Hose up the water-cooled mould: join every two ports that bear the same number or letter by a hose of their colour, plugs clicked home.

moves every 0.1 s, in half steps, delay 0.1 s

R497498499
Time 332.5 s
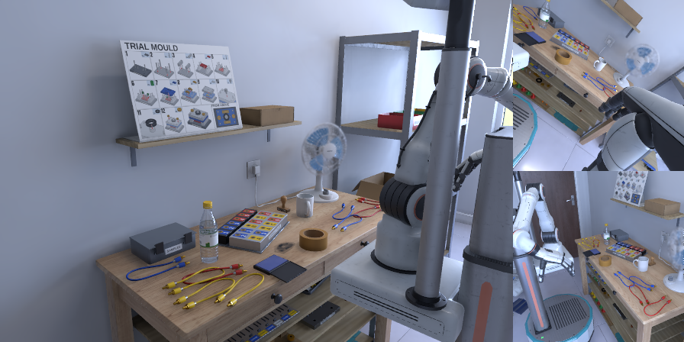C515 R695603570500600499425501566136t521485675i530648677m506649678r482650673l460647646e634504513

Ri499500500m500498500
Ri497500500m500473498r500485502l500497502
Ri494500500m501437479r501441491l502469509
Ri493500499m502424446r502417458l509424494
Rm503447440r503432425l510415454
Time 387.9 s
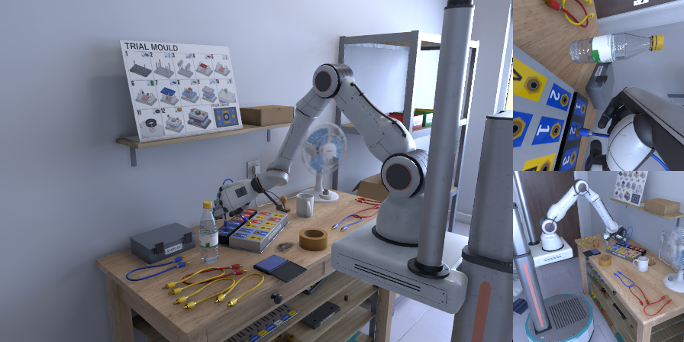C515 R466640608459569559418500443013t524542655i524592657m509562607r486557594l470556584e558507548

R514444481
R515440482
R509460488
hold
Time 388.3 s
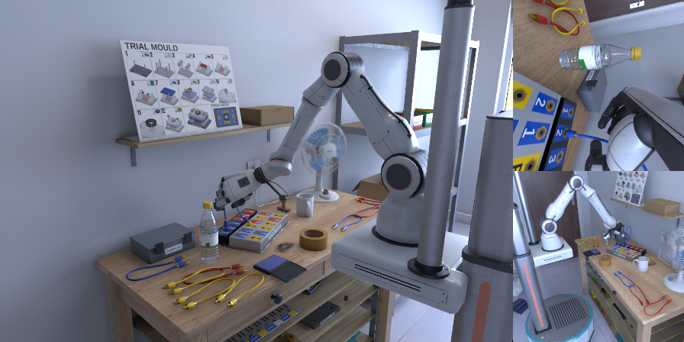C515 R470627604459569559418500443013t525542655i524591657m509562606r486557594l470556584e565497541

hold
hold
hold
R511498462499496498500
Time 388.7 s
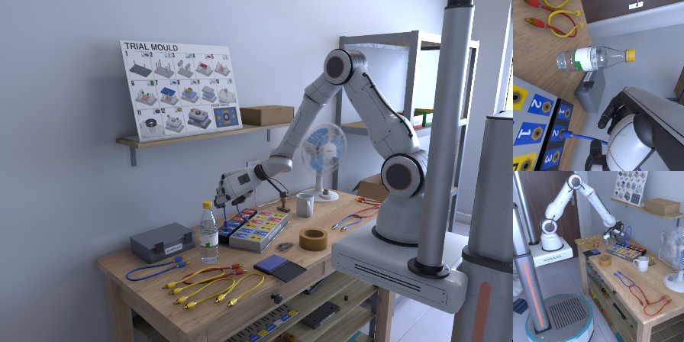C515 R469627604459570559418500443013t525542655i524591657m509562606r486557594l470556584e564497541

R520498428499492494500
R524496432498488488500
R523498455496484484500
R522498481493482483500
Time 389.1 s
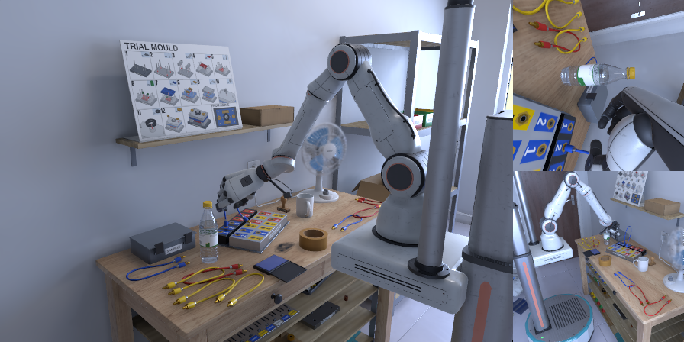C515 R473627593459572556421503439013t525542655i524591657m509562606r486557594l470556584e567493536

R518498499494484485500
R517498511496484484500
R517498514495482482500
R517498518495482482500
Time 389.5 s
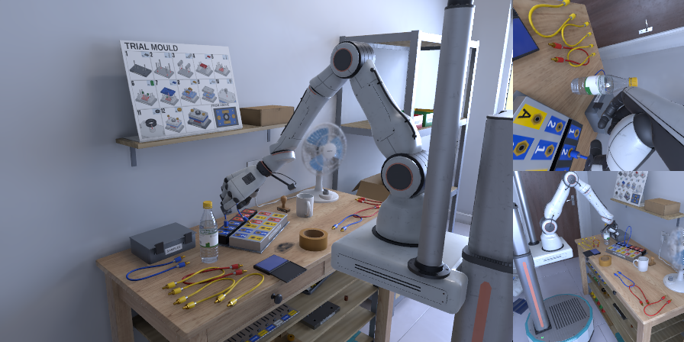C515 R476627591461578549430510429013t525542655i524591657m509562606r486557594l470556584e568493536

R518498520494480481500
R521498521493478479500
R523500529492476477500
R518506549494476476500
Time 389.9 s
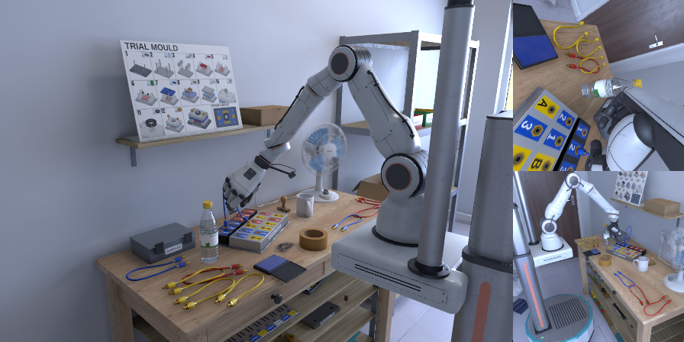C515 R481628594466586539445516418013t525542655i524591657m509562606r486557594l470556584e567495540

R514514567494478476500
R509516570495484482500
R503516567497490490500
R499512553500496496500
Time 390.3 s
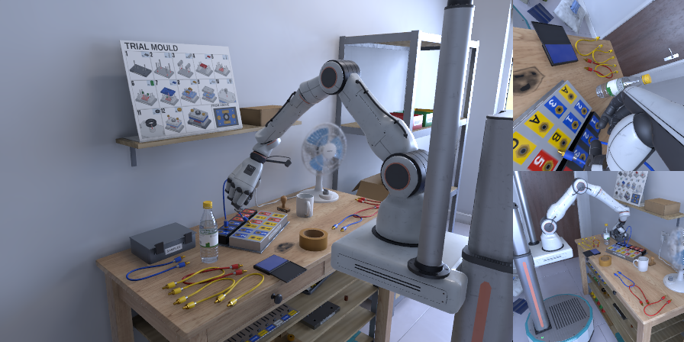C515 R484631607475592530462519410013t525542655i524591657m509562606r486557594l470556584e562506551

R498510542501498497500
R498504522
hold
hold
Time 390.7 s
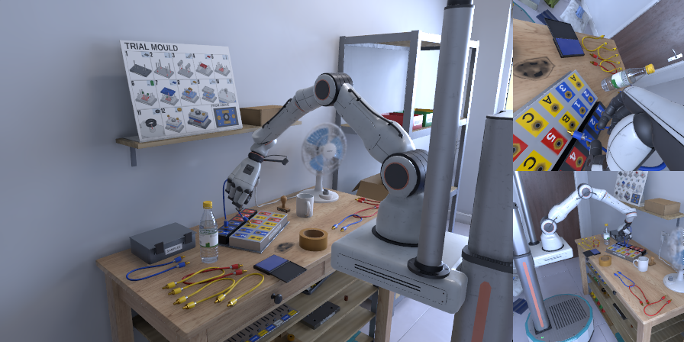C515 R484633616477593528465519408013t525542655i524591657m509562606r486557594l470556584e560514557

hold
R504514500
R508530502499502498500
R509542504498502496500
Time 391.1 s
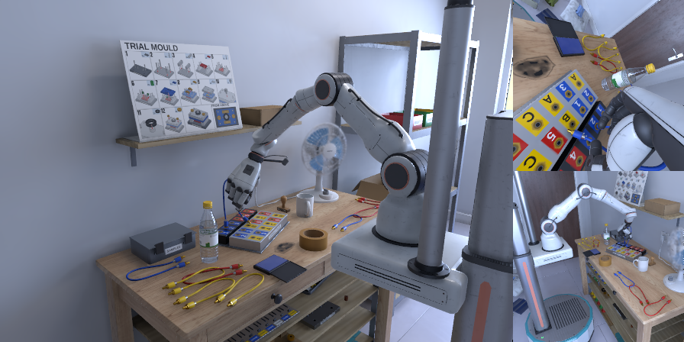C515 R484634616477593529465520409013t525542655i524591657m509562606r486557594l470556584e560514557

R506540506498502496500
R503536505
R503530505
R502524504
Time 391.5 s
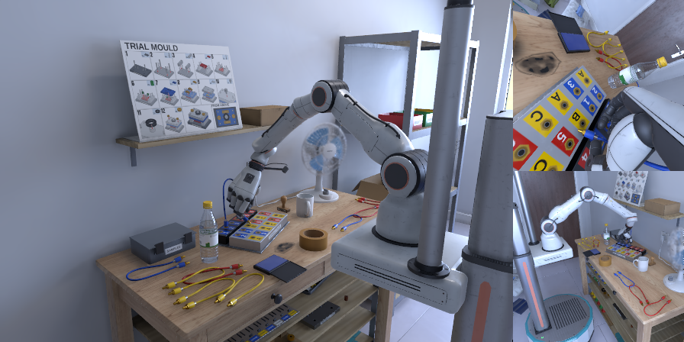C515 R486644617479594528464519409013t525542655i524591657m509562606r486557594l470556584e557521561

R501518502
R499514503
R499512503
hold
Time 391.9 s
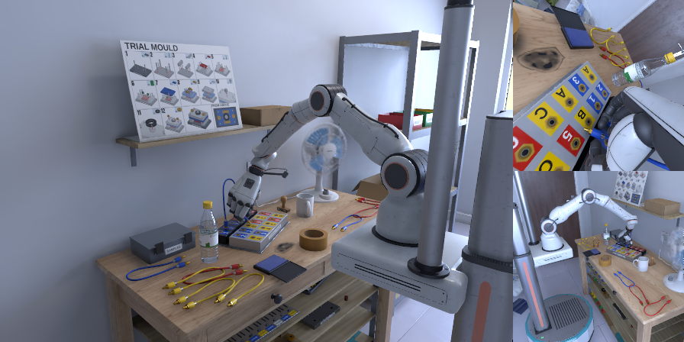C515 R485648618479594528464519409013t525542655i524591657m509562606r486557594l470556584e557523562

hold
hold
hold
R500498500497502499500t500502500i501497500
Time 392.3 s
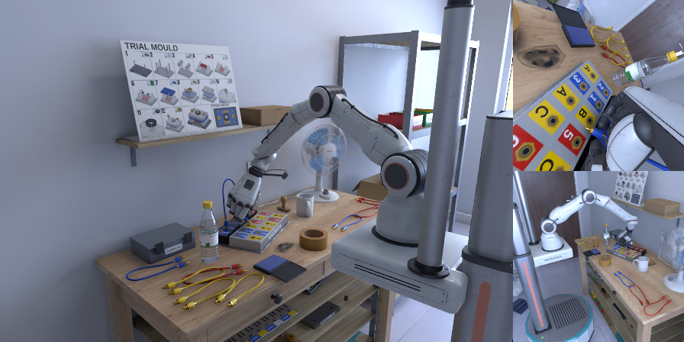C515 R485649618479594528464519409013t525542655i524591657m509562606r486557594l470556584e557524563

R500498500496504497500t500504500i501494500
Rt500504500
R502498499t500503500i500494500
Rt500503500i500494500
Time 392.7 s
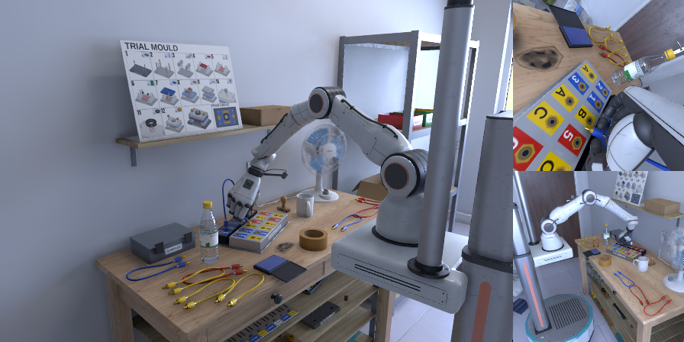C515 R485649618481594527462518409007t525545655i525586657m509562606r486557594l470556584e556524563

Rt500503500i501494500
Rt500503500i501494500
Rt500502499i501496498r500500499
Rt501507496i501492495m500500496r500501496l500500498
